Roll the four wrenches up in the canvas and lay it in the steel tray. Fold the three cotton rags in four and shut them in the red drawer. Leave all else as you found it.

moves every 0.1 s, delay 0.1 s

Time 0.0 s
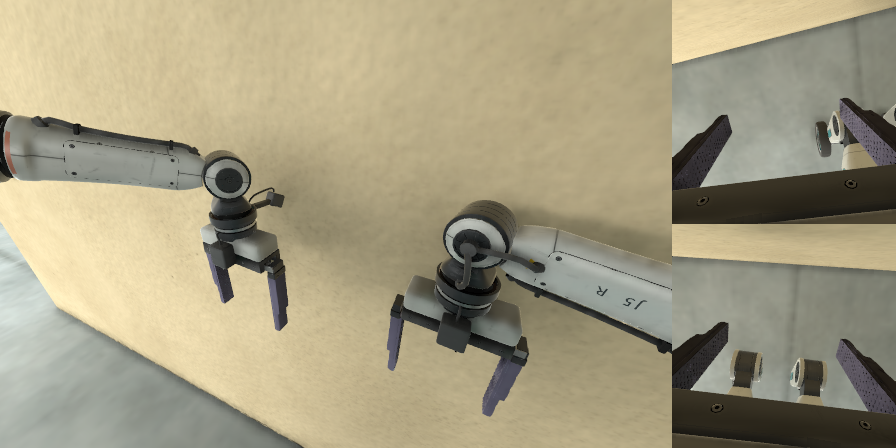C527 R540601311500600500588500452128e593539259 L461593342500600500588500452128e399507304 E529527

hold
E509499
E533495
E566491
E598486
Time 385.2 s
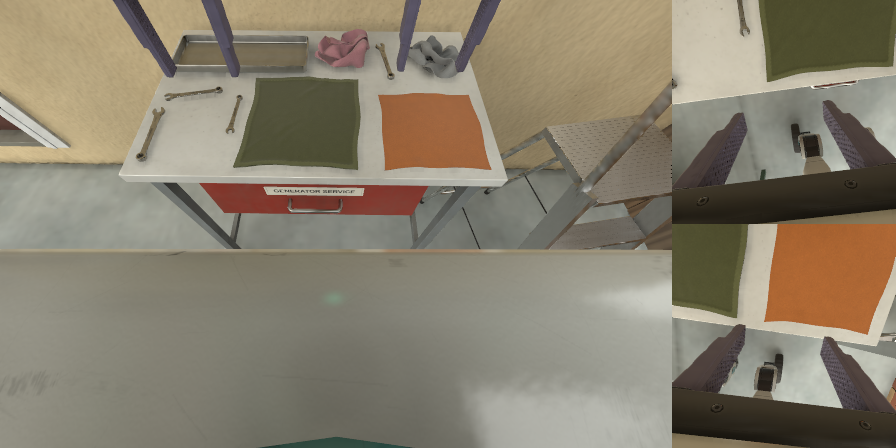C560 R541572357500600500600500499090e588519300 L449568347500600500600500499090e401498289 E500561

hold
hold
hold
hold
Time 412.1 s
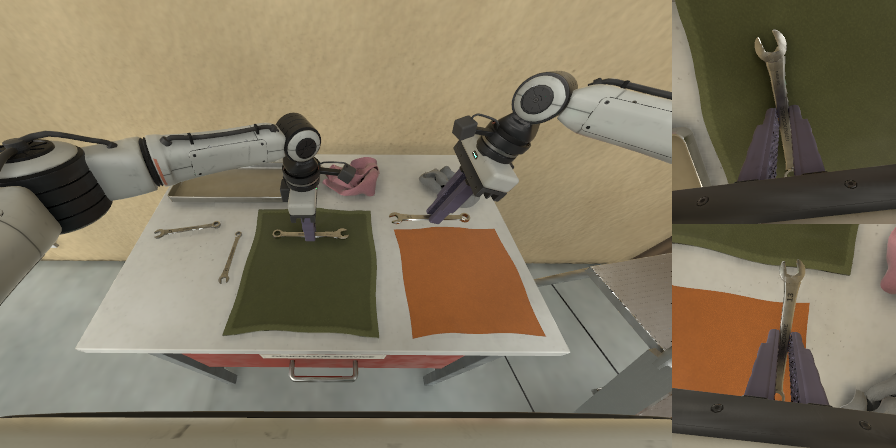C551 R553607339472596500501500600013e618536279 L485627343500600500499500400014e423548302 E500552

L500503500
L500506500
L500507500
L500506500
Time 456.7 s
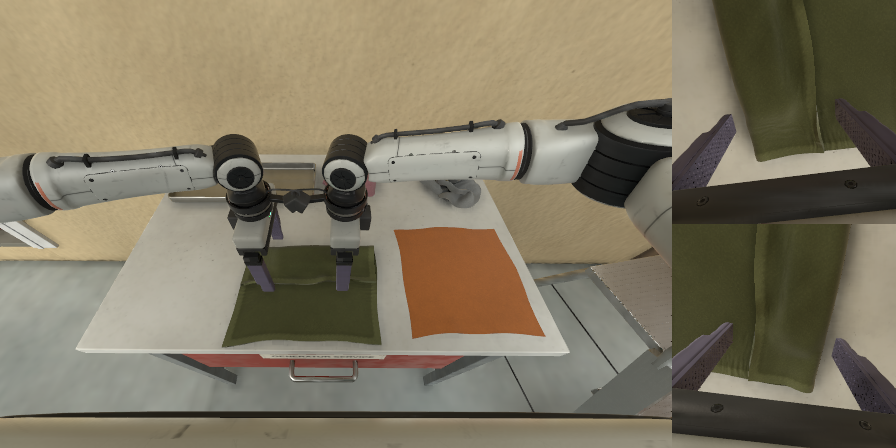C551 R505625322500600500500500600118e575539303 L466625323500600499499499400118e399545292 E500552

R500500500500500500500 L500500500
hold
hold
hold
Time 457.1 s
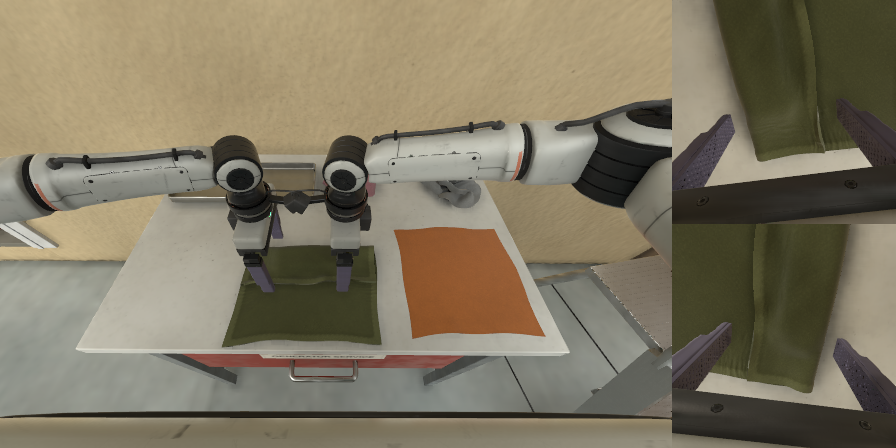C551 R505625322500600500500500600121e575539303 L466625323500600500499500400121e399545292 E500552

hold
R500501500 L500501500
R500503500 L500503500
R500505500 L500505500
R500506500 L500507500
R500507500 L500508500
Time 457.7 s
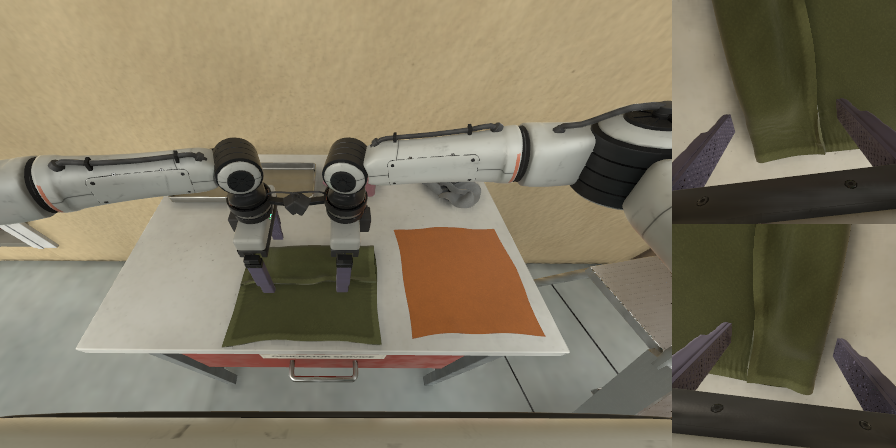C551 R505626322500600500500500600121e575539303 L466626323500600500499500400121e399546292 E500552

R500508500 L500508500
R500508500 L500507500
R500507500 L500506500
R500505500e499500500 L500505500
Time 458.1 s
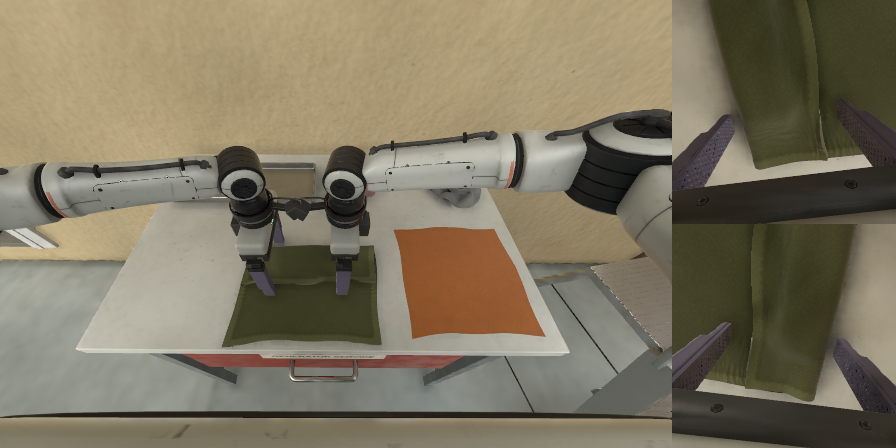C551 R505630322500600500500500600121e574542302 L466629323500600500499500400121e399548292 E500552

R500504500e497497501 L500504500
Re500500500
L500501500
hold
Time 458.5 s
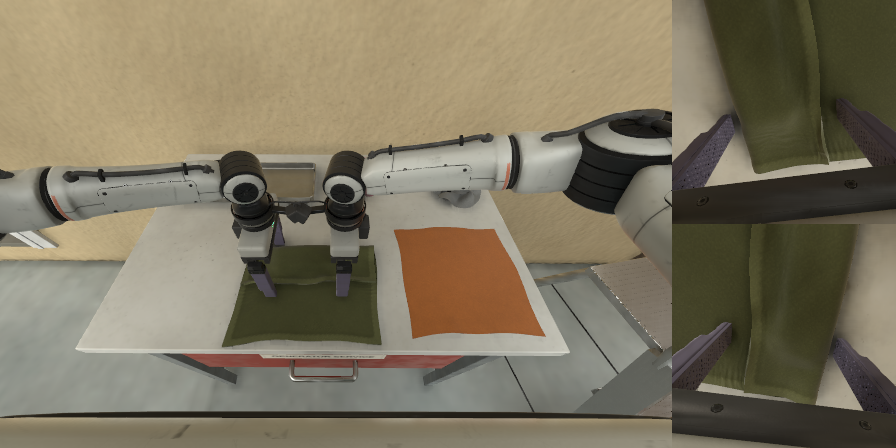C551 R505631322500600500501500600121e574542303 L466631323500600500499500400121e399548292 E500552

hold
R500500501500500500497 L500500501500500500496
R500500502 L500500502
R500500503 L500500503
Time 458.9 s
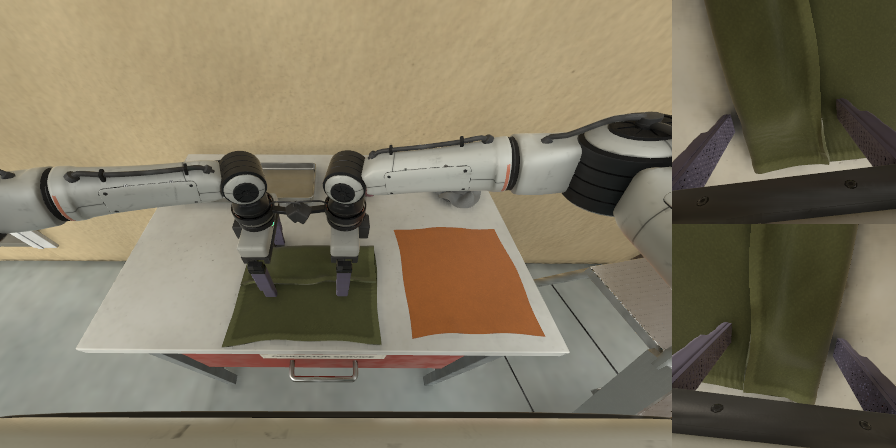C551 R505631323500600500500500600118e574542303 L466631323500600500499500400121e400548292 E500552

R500500504500500500496 L500500504
R500500504 L500500504500500500496
R500501504500500500496 L500500504
R500501504 L500500505500500500496
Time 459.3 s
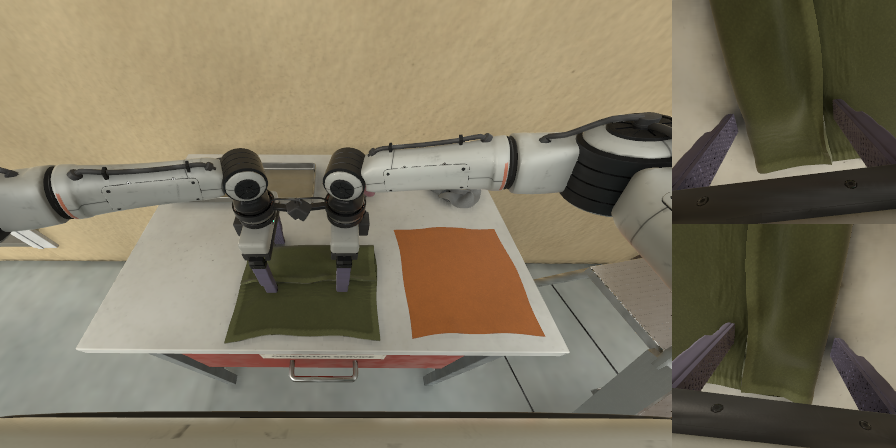C551 R505631324500600500501500600110e573542303 L466631325500600500499500400113e400548293 E500552

R500500505500500500496 L500500505
R500500505 L500500505500500500496
R500500505500500500496 L500500504
R500500505 L500500504500500500496
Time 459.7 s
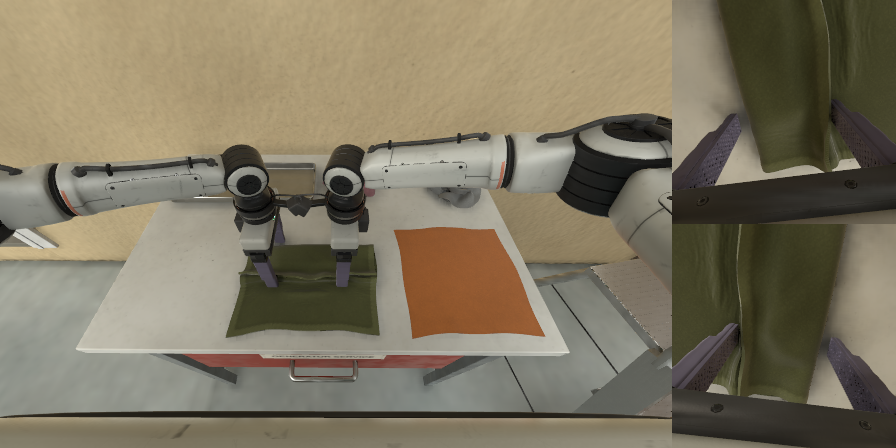C551 R505631326500600500501500600102e573542303 L466631327500600499499499400105e401548293 E500552

R500500505501500500496 L500500505
R500500504 L500500505500500500496
R500500504500500500496 L500500504
R500500505 L500500505500500500496
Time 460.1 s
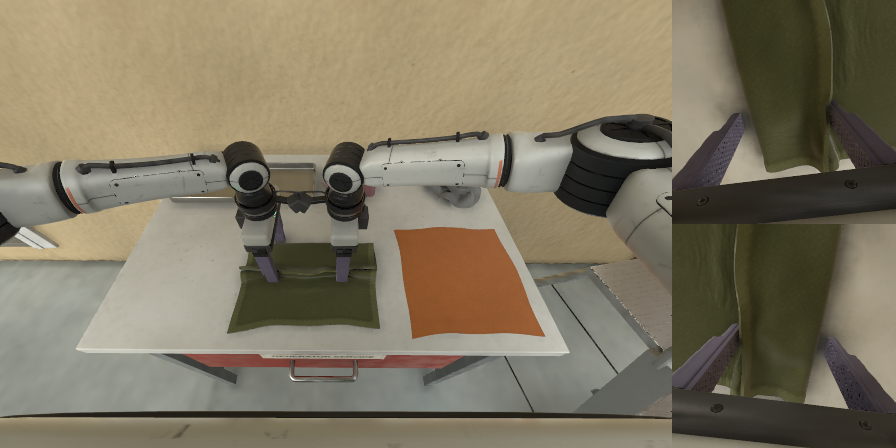C551 R505631328500600500500500600094e572542303 L466631329500600499499499400097e402548294 E500552

R500500505500500500496 L500500505
R500500504 L500500504501500500496
R500500504500500500496 L500500503
L500500503500500500496
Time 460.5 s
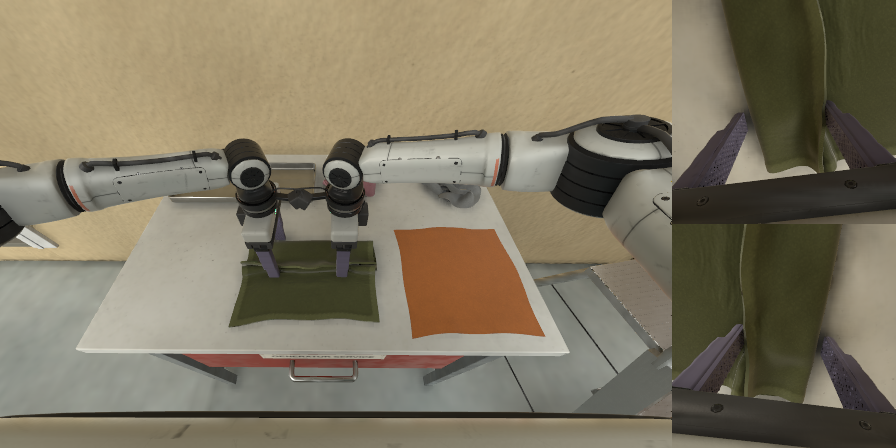C551 R505631330500600500500500600086e572543303 L466631330500600500499500400089e402548294 E500552

R499500503501500500496 L500501503
L500500502500500500496
R500500501500500500496 L500500500
L500500500500500500496
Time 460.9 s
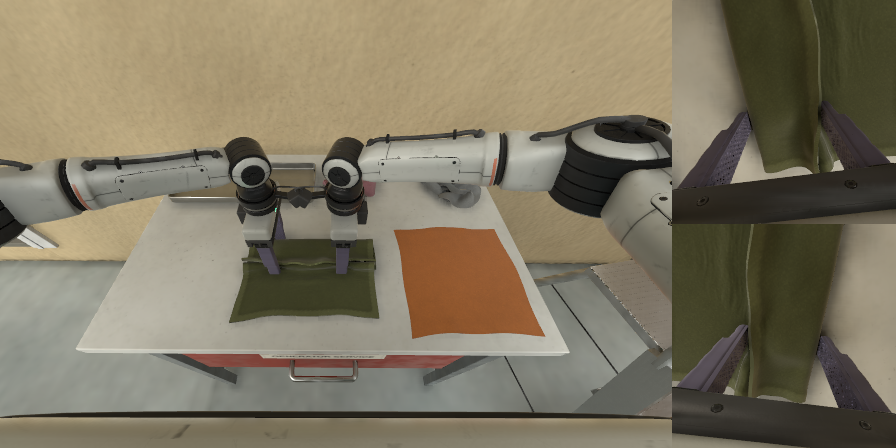C551 R505631331500600500500500600079e571543303 L466631331500600500499500400081e403548294 E500552

R500501500500500500496
L500500500500500500496
R500500500500500500496
L500500500500500500496
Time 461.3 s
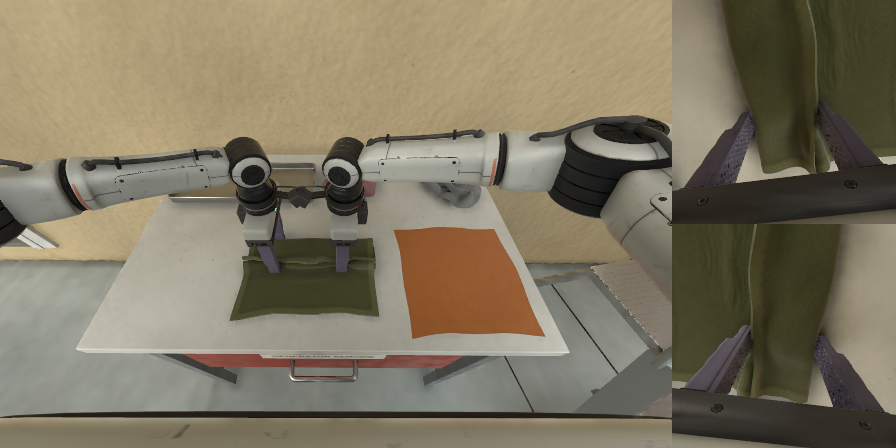C551 R505631331500600500500500600071e571543303 L466631331500600500499500400074e403548294 E500552

R500500500500500500496
L500501500500500500496
R500500500500500500497
L500500500500500500497
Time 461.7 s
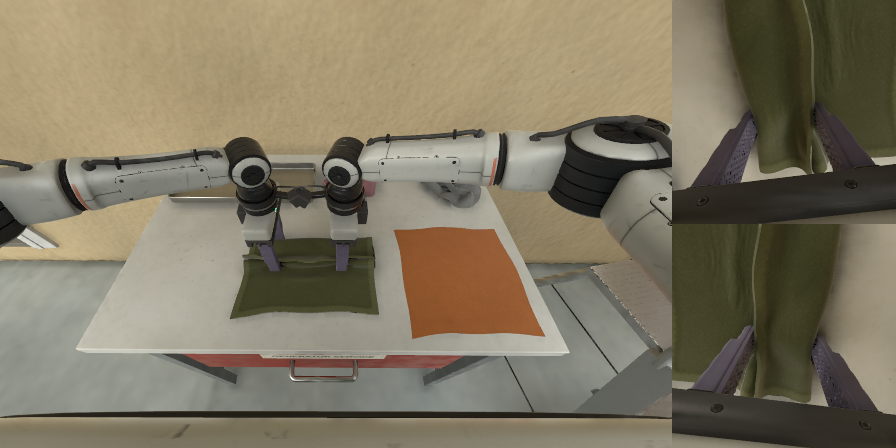C551 R505631331500600500500500600065e571543303 L466631331500600499499499400066e403548294 E500552

hold
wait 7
R500501500500500500505 L500500500500500500506
R500501499500500500514 L500500499500500500516
R500500497 L500500497e498495500
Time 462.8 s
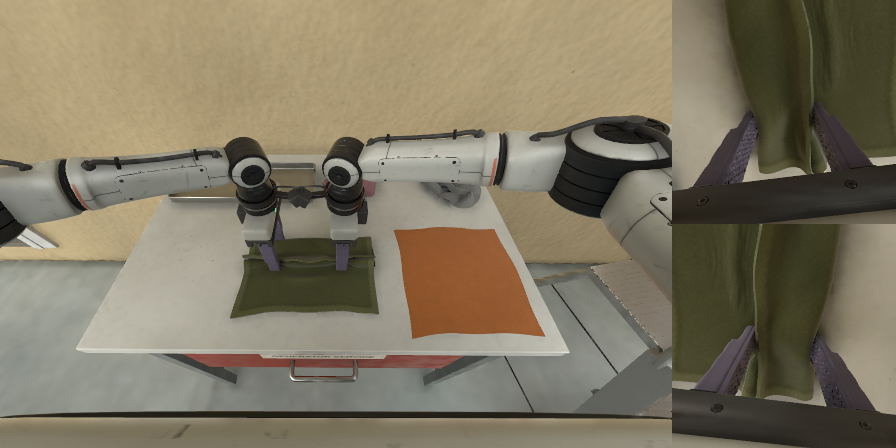C551 R505631331500600500500500600065e571543303 L466631331500600499499499400063e403548294 E500552

R500500496500500500525 L500500496500500500527e498496500
R500500496 L500500496
R500500496500500500511 L500500496500500500521
R500500496e501497500 L500500496
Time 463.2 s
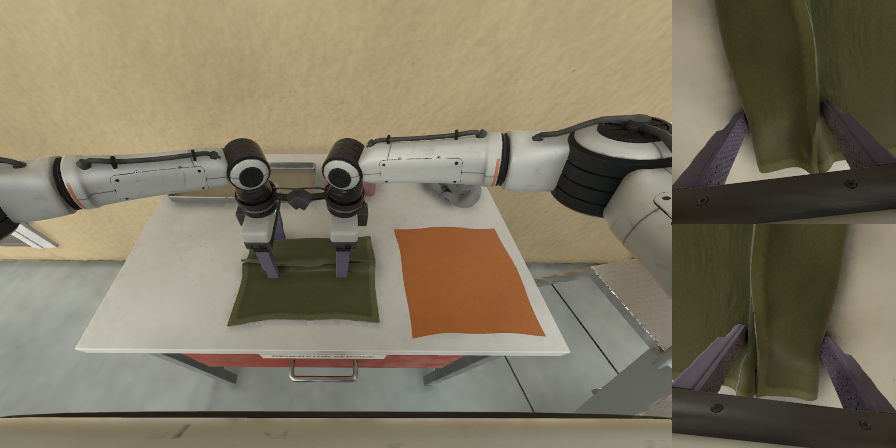C551 R505630329500600500500500600101e572543303 L466630329500600500499500400100e402547294 E500552

R500500495500500500509e501497500 L500500495500500500509
R500500496e501497500 L499500496
R501501496500500500505 L499500496500500500505
R500500497 L500500497
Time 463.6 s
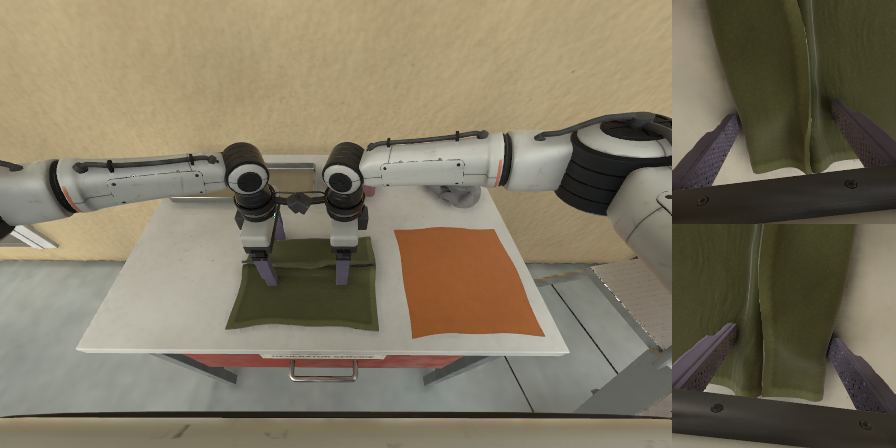C551 R505631327500600500500500600115e573542303 L466631327500600500499500400114e401547293 E500552

R500500498 L501500498
R500500499
hold
hold
R500493500 L500493500
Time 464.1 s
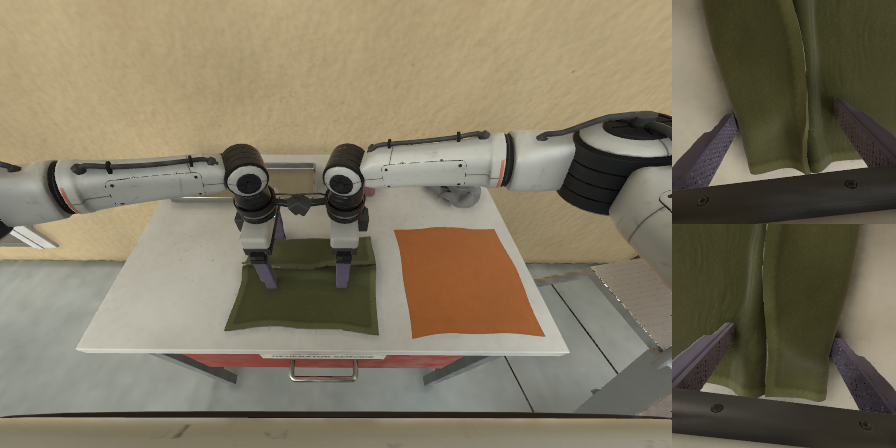C551 R505631326499600500500500600115e573542303 L466631327500600500499500400114e401547293 E500552

R500485499 L500485499
R500479498 L500479498
R500477496500500500485 L500477496500500500485
R501479493 L498479494
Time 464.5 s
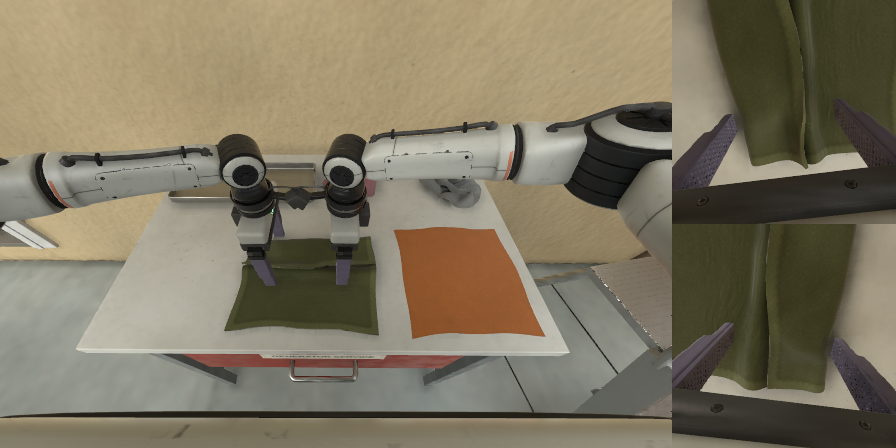C551 R505625326499600500500500600115e574539303 L467625326500600500499500400114e400545293 E500552

R502482490500500500467 L498483490500500500467
R504485485 L496485485
R507487481500500500469 L494487480500500500460
R510489475e514489497 L492489474499500500465e493498494
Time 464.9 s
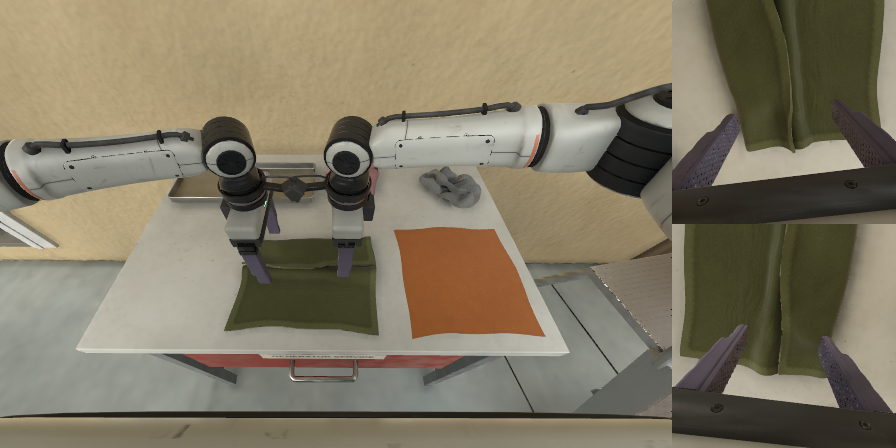C551 R506616320499600500501500600072e579534302 L465616321500600500499500400088e395541291 E500552

R512491471499500499485 L491490471499500500471e485495489
R513493468 L489492468e484493487
R513495468500500500492 L489495468500500500492
R511498472 L490499473
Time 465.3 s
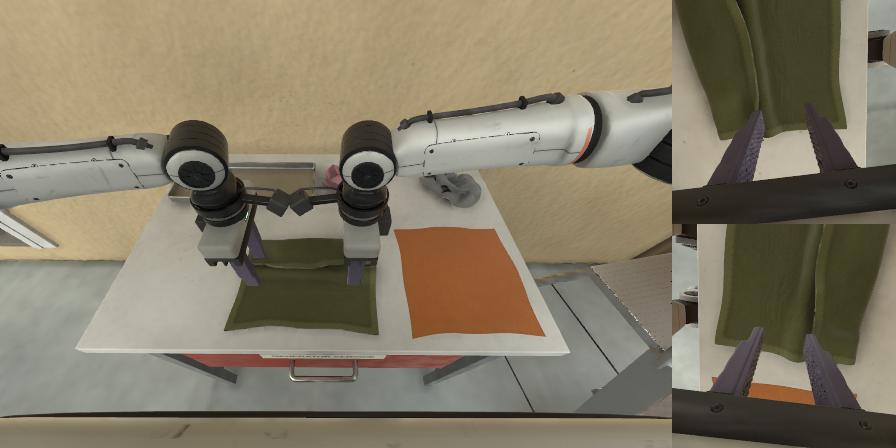C551 R511612307500600500501500600041e586530300 L461612308500600500499500400040e388539285 E500552

R508499480 L493500479
R505500489 L496500488
hold
R500500500
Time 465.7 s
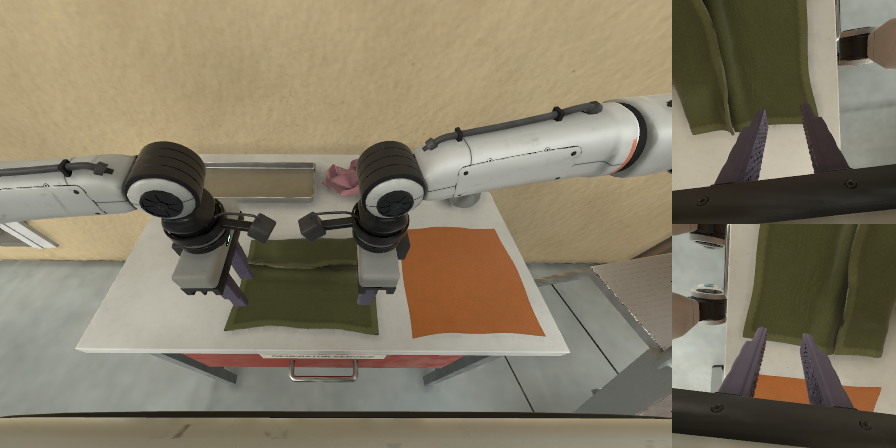C551 R514612300500600501501499600040e588529299 L458612300500600500499500400039e385539283 E500552

hold
hold
hold
R498503495 L500503496
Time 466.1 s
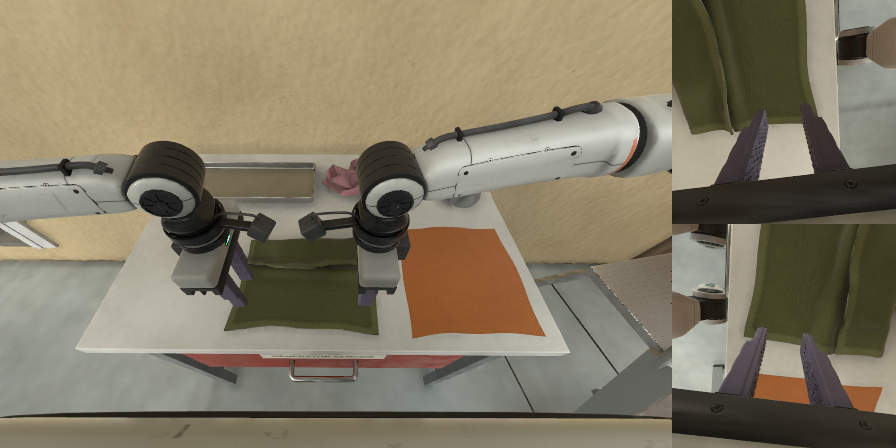C551 R514612300500600500501500600040e588529299 L458612301500600500499500400039e385539283 E500552

R496507490500500500496 L500507492500500500496
R494511486 L500511489
R493514484500500500493 L500514488500500500493
R494518484 L500518488
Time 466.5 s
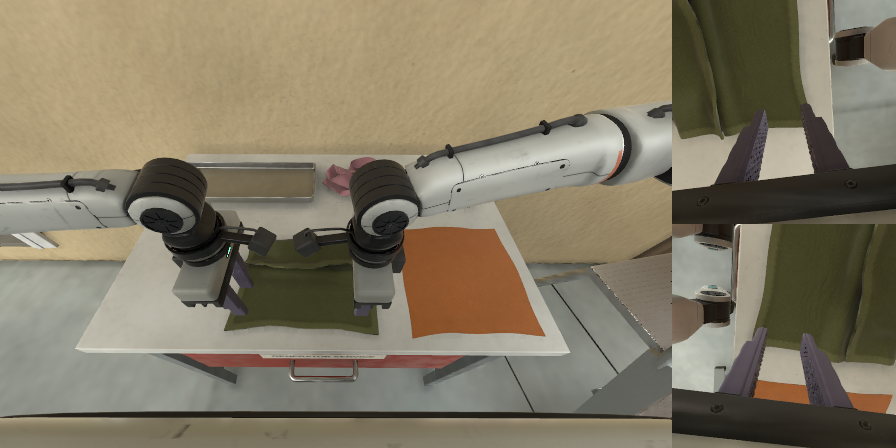C551 R512615296500600500501500600033e586531300 L458615297500600500499500400037e385540282 E500552

R495520486 L500521489
R497521490 L500521491
R498520493 L500520494
R500517496 L500517497
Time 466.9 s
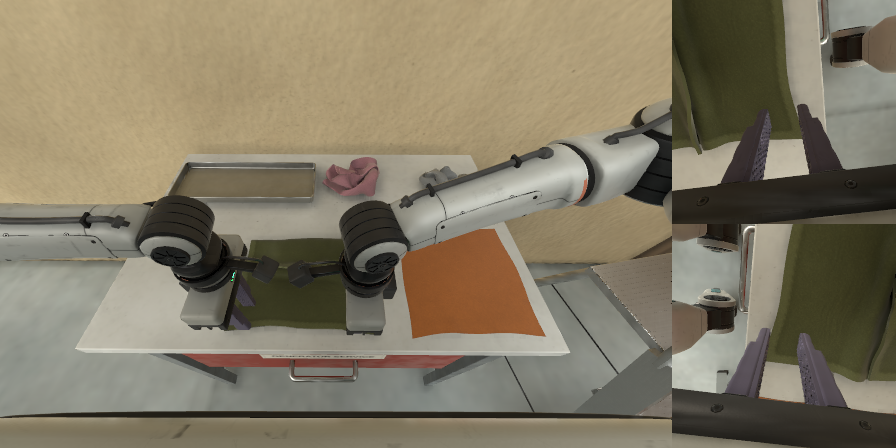C551 R510624290500600500501500600033e582536301 L458624292500600500499500400032e385545281 E500552

R500513498 L500513498
R500508500 L500507499
R500503500
hold
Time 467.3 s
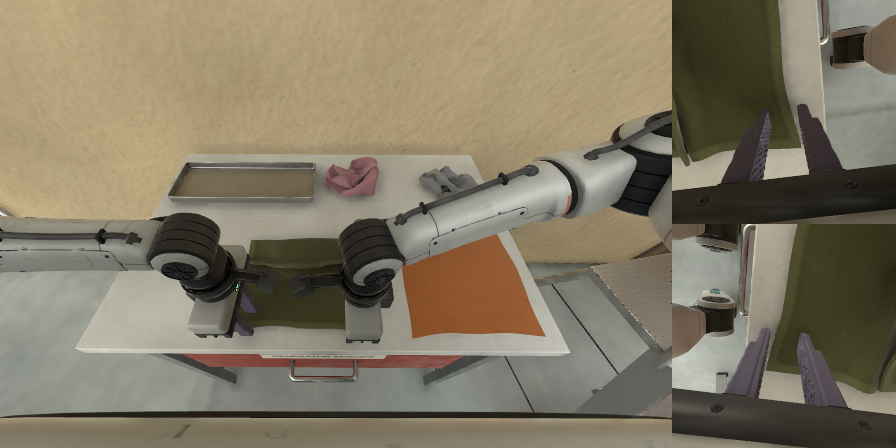C551 R510629289500600500501500600033e581540301 L458629292500600500499500400032e385548281 E500552

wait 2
R500500500 L500501500
R500501500
R500503500 L500503500
R500504500 L500504500
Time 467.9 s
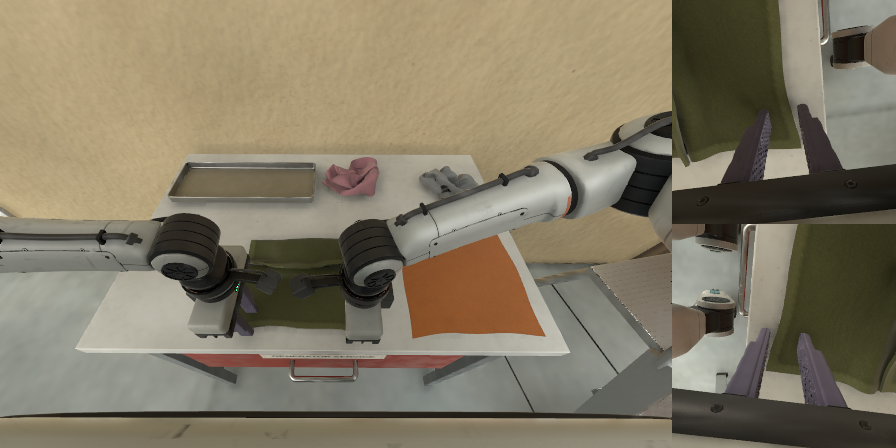C551 R510630289500600500501500600033e581541301 L458630292500600500499500400032e385548281 E500552

R500504500 L500504500
R500504500 L500503500
R500503500 L500503500
R500502500 L500503500
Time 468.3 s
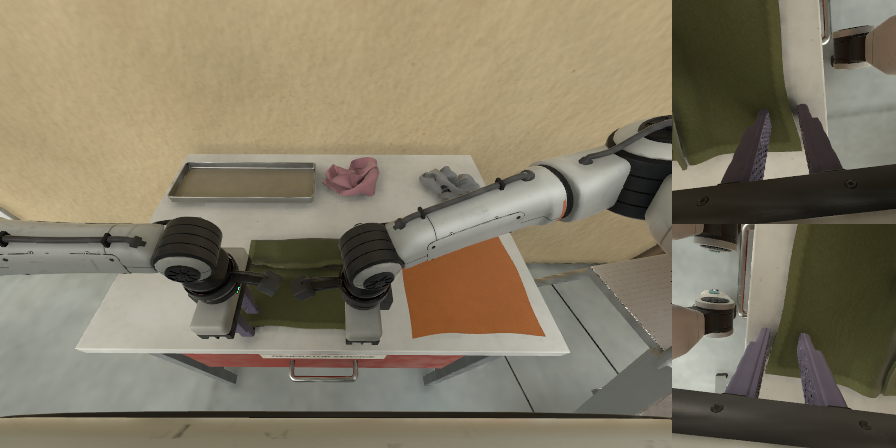C551 R510631289500600500501500600033e581541301 L458631292500600500499500400032e385549281 E500552

R500502500500500500497
hold
hold
hold
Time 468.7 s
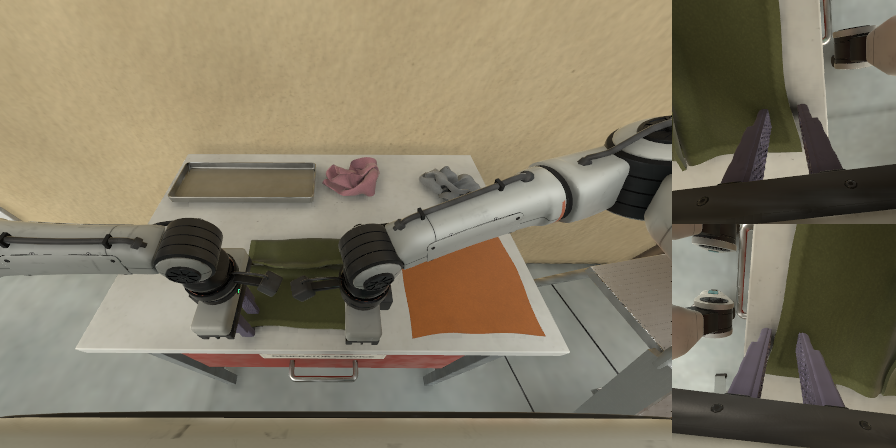C551 R510631290500600501501499600030e581542301 L458631292500600500499500400032e385549281 E500552

hold
R500502500499500500497 L500501501499500500496
R500502501499500500494 L500501502499500500492
R500502502 L500501502500500500500
R500502502499500500496 L500501502500500500489
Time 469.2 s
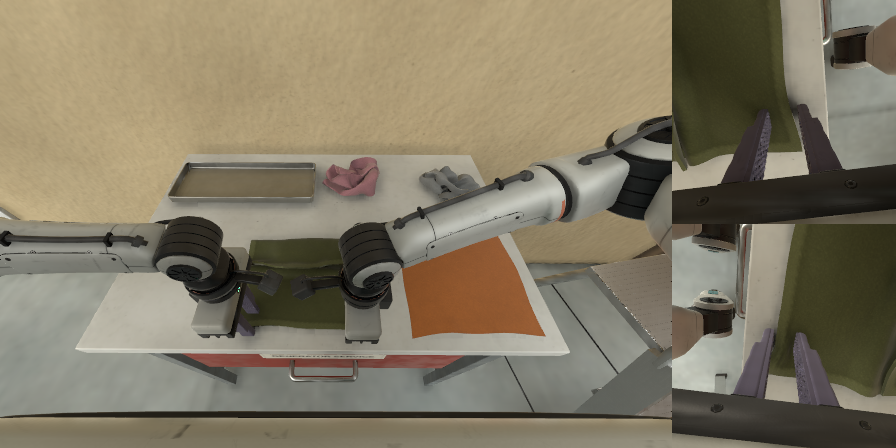C551 R510631290500600501501499600024e581542301 L458631293500600500499500400026e385549281 E500552

R500502502 L500502502
R501502502500500500497 L500501502500500500495
R501502503 L500501503
R501502502500500500496 L500502502499500500496
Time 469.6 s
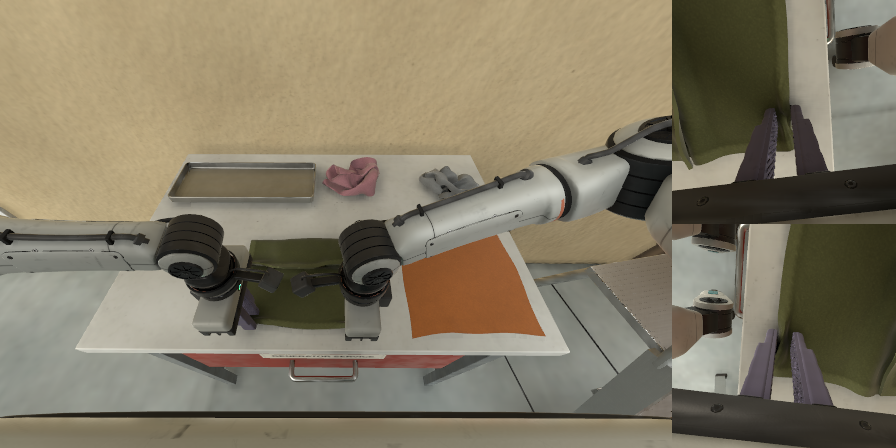C551 R510631291500600500501500600017e581542301 L458631293500600500499500400017e385549281 E500552

R500502503 L500501503
R500502502499500500497 L499501502500500500497
R501502503 L499502503
R501502503500500500497 L500502503500500500497
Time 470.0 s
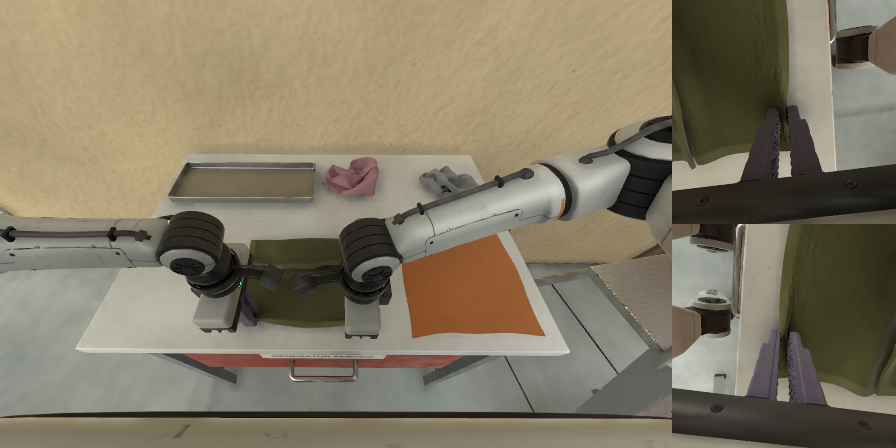C551 R510631292499600500501500600010e582541301 L458631294500600500499500400011e385549281 E500552

R501502503 Le501497502
R501502502 L500502502
L499502502
hold
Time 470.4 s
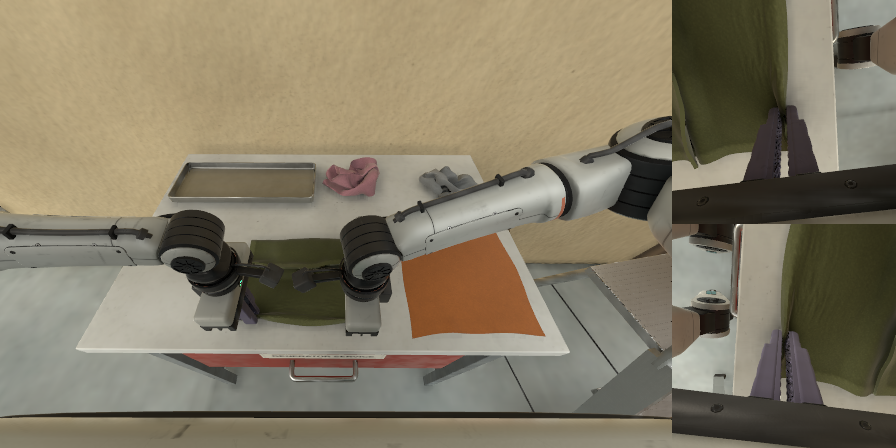C551 R510631292499600500501500600006e582542301 L458631295500600500499500400007e386548282 E500552

hold
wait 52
R501498502 L499498501
R501493504 L499493502
R500488506 L500488503
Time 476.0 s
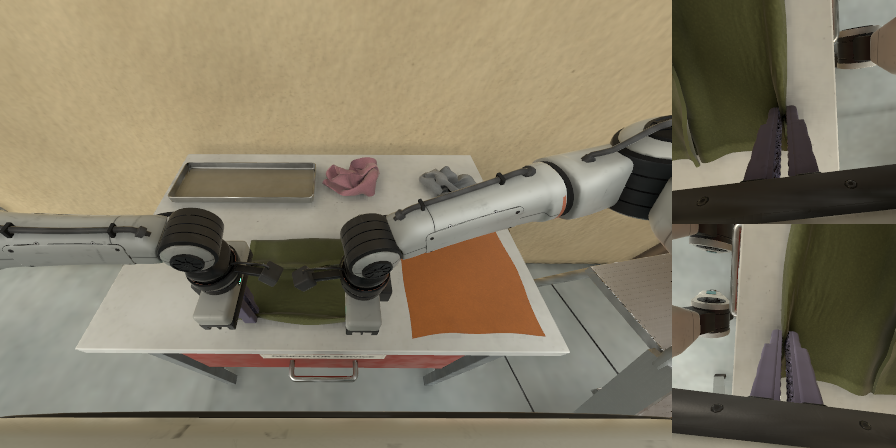C551 R510630293499600500501500600006e582541301 L458630295500600500499500400007e386547281 E500552

R500484506 L500484503
R500482507e501487500 L500482504
R500480509e501485501 L500481506
R500480510 L500480508
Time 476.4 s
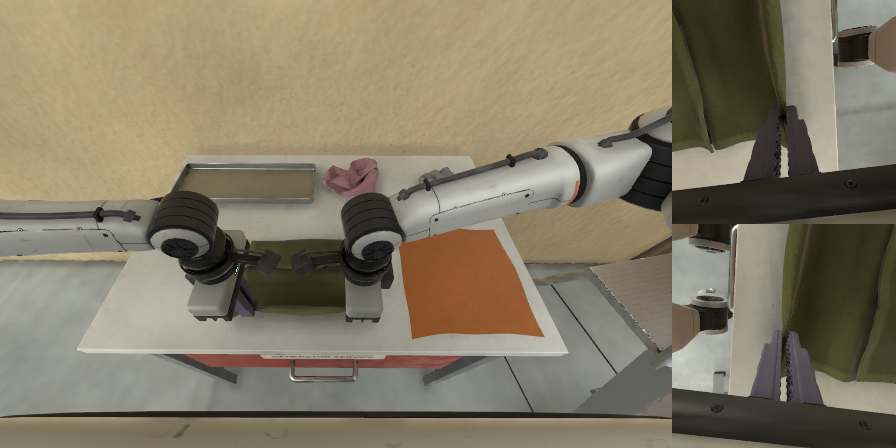C551 R510622297499600500501500600006e583536301 L458622297500600500499500400007e385544282 E500552

R501481510 L499481509
R500480512 L500480512
R500482512 L500482512
R500483514 L500483514e504489504
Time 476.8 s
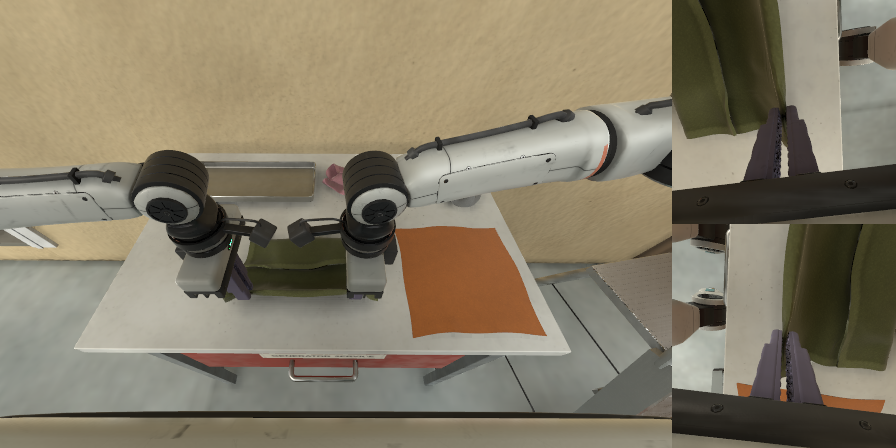C551 R510613301499600500501500600006e584530300 L458613302500600500499500400007e385539283 E500552

R500485515 L500485515e503488504
R500487516 L500487516
R501488517 L500488517
R500487519 L500487519
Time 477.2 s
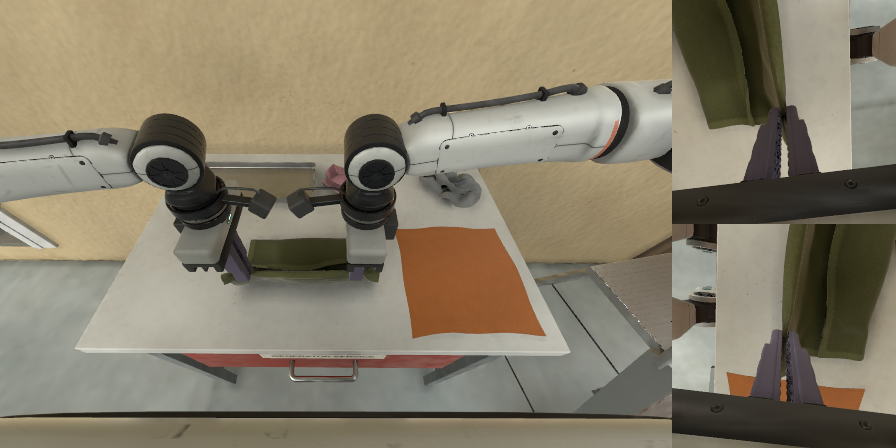C551 R510607308499600500501500600006e585527300 L458607309500600499499499400007e387536284 E500552

R500489519 L500488520
R500491520 L500491520
R500493521 L500493521
R500496521 L500496522
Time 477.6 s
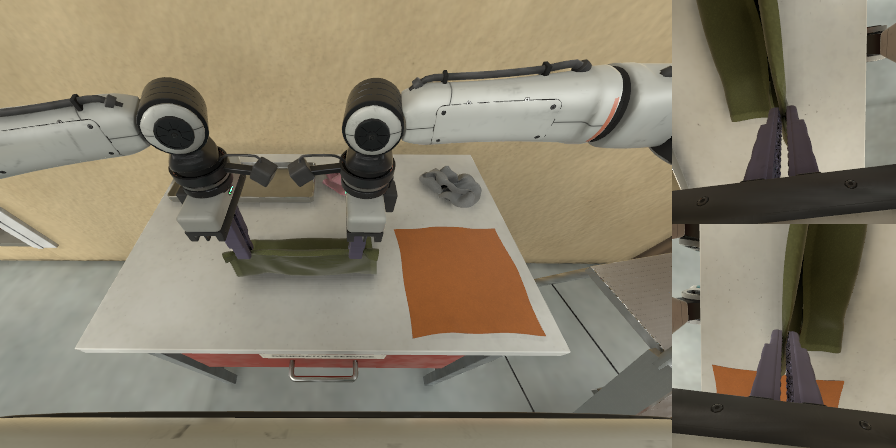C551 R510603317499600500501500600006e583526300 L458602318500600499499499400007e390534287 E500552

R501499521 L500499522
R501502522e493499502 L500502521
R500503522 L500503522
R500504522 L499505522
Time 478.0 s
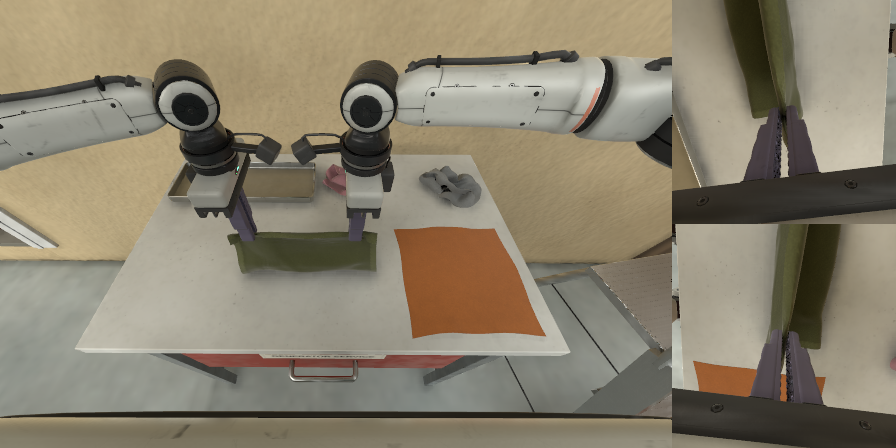C551 R511603327499600500501500600006e581527301 L458603327500600499499499400007e393535290 E500552

R500506522 L500506522
R500507521 L500507521
R500508519 L500508519
R500510518 L500510518
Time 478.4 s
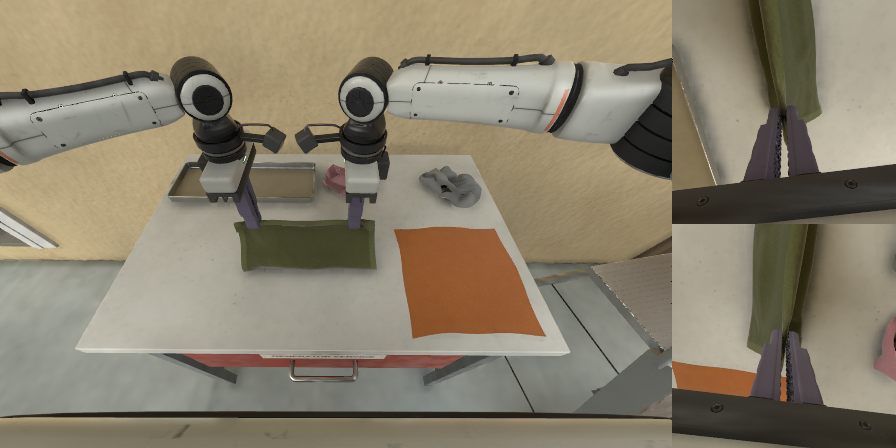C551 R511606336499600500501500600006e577529302 L458606336500600499499499400007e398536293 E500552

R501513517 L500513517
R501516516 L500516516
R500518515 L499518514e509506505
R500519512 L500518512e509505505
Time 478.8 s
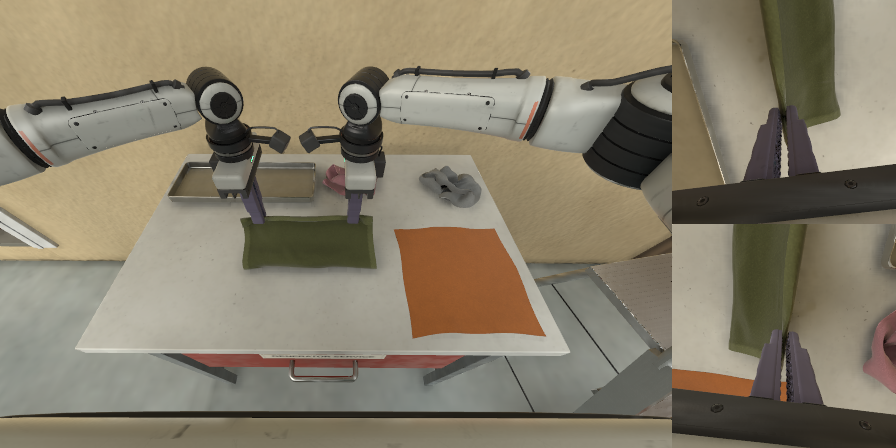C551 R511613343499600500501500600006e574534303 L458613343500600499499499400007e402539295 E500552

R500519509501500499500 L500519509e506506503
R500519506 L500519507
R500517505 L500517505
R500515503 L500514503
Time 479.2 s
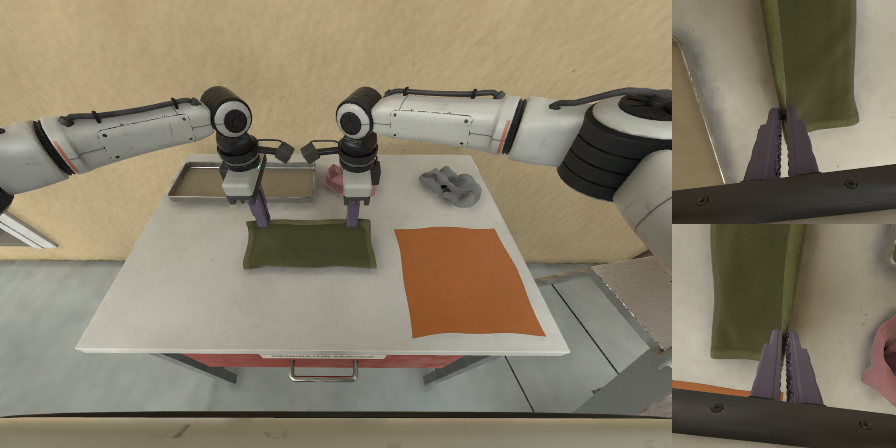C551 R511621346500600500501500600006e571538303 L459621347500600499499499400007e404542296 E500552

R500511502 L499511501
R500506501 L499506501
hold
hold
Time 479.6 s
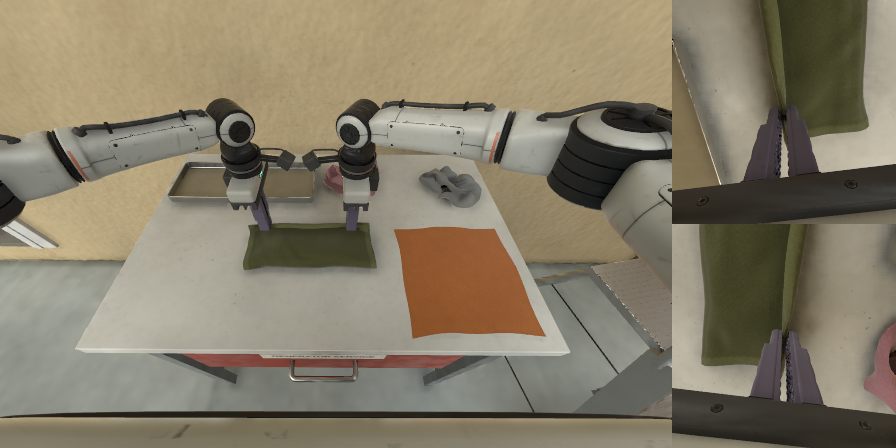C551 R511624346500600500501500600006e570540303 L458624347500600500499500400007e405544296 E500552

hold
R501501502 L500501502
R500502504 L500502504
R500503505 L500503505
R500504505 L500504505
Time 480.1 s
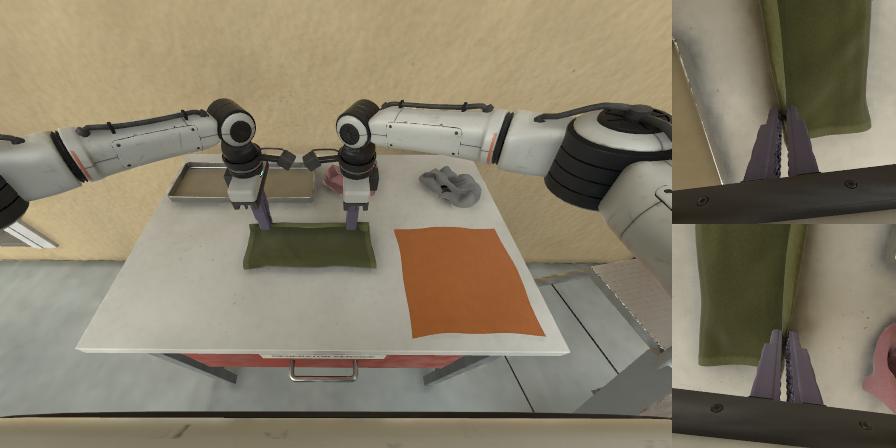C551 R511624347500600500501500600006e570541303 L458624348500600500499500400007e405544296 E500552

R500506504e496500500 L500506504
R500507503 L500507503
R500507502 L500507502
R500507501 L500507501
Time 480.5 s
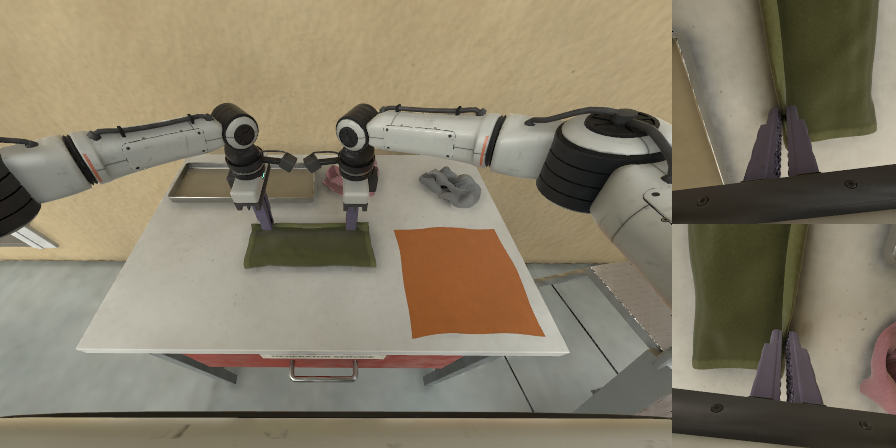C551 R511628349500600500501500600006e567542303 L459628350500600499499499400007e407546297 E500552

R500506501 L500506501
R500505501 L500505501
hold
hold
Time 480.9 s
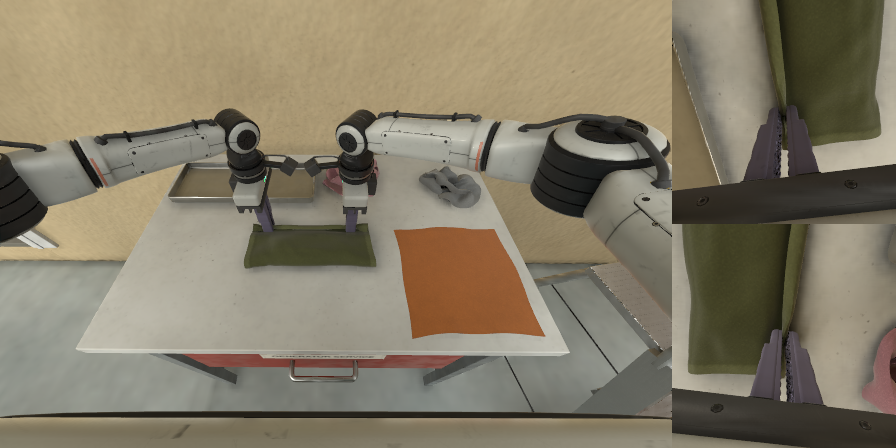C551 R511630349500600500501500600006e567543303 L459630350500600500499500400007e408547297 E500552

hold
R501500500500500500514 L500500500500500500512
hold
R500500500
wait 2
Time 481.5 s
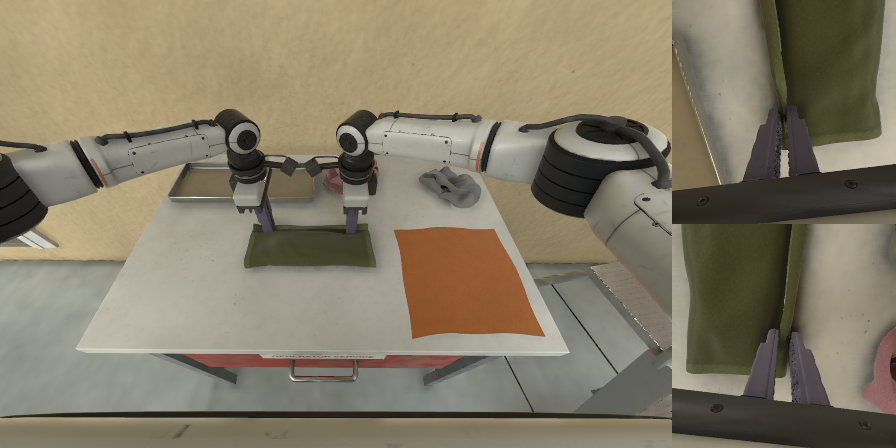C551 R511630349500600500501500600021e567543303 L459630350500600500499500400017e408547297 E500552

hold
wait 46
R500500502 L500501502
R500501504 L499501504
R500502506 L500501506
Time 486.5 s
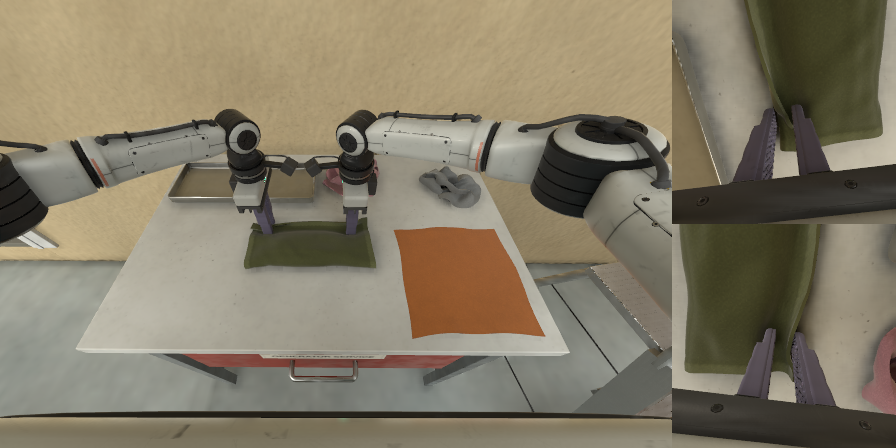C551 R511630350500600500501500600020e566544303 L459630351500600500499500400019e408547297 E500552

R500502507 L500501507
R500501508 L500501508
R500500509 L500501510
R500500510 L500501510
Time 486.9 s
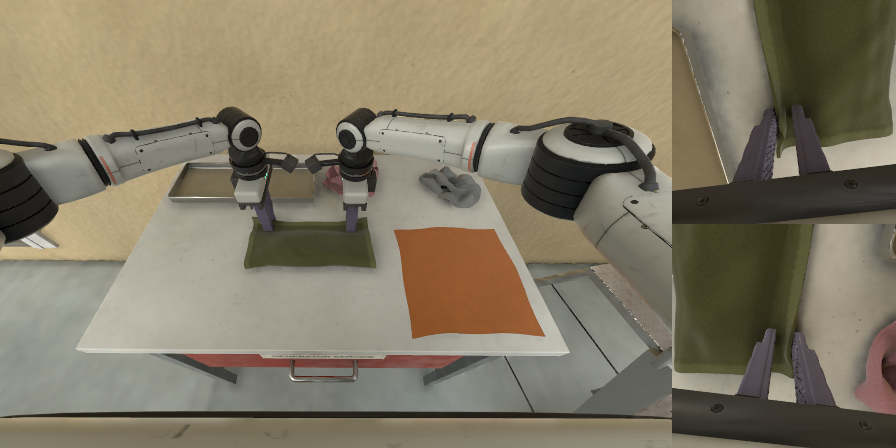C551 R511630353500600500501500600020e564544303 L458630353500600499499499400019e410547298 E500552

R500501510 L500500510
R500501509 L500500509
R500500509 L500500509
R500500507 L500500507
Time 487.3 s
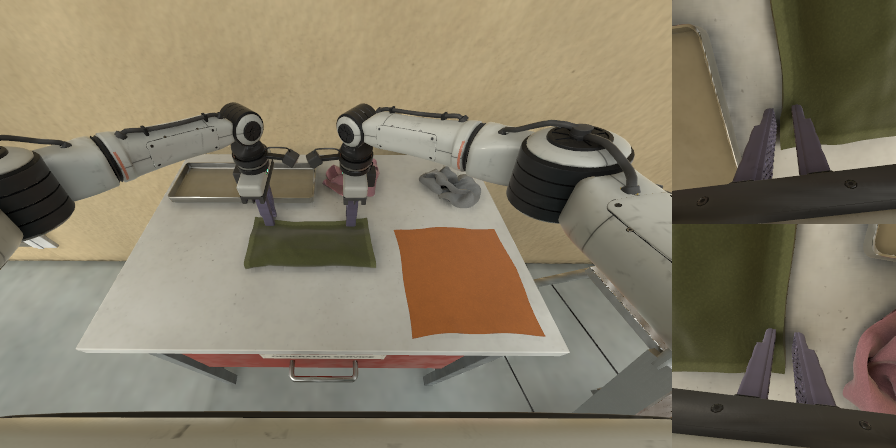C551 R511631357500600500501500600020e559546303 L458630358500600499499499400019e415548300 E500552

R500500505 L500500505
L500500503
hold
hold
